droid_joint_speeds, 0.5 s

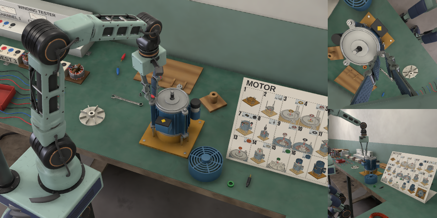R joints 24 4 8 113 0 63 95, 403 -109 221, 1 0 -100, -93 36 0, 17. Torso joints 295. Camera -557 -752 1358, 58 36 -73, 51 -86 -2

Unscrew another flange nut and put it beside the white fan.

[0.00, 0.02, -0.01, 0.05, 0.00, -0.07, 0.01, 0.88, 0.000]
